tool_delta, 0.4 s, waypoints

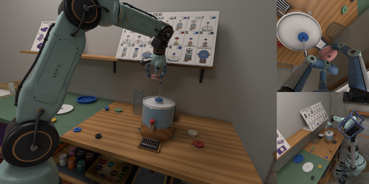R 104 154 801, 2 90 44, 3 -44 90, 54, tips 0 28 103, 33 18 147, -34 19 148. Base. Camera 484, 2 29 96, 100 -5 0

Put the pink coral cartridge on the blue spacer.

R478472477500501501485t500500500i492499499m508499499 B500500500
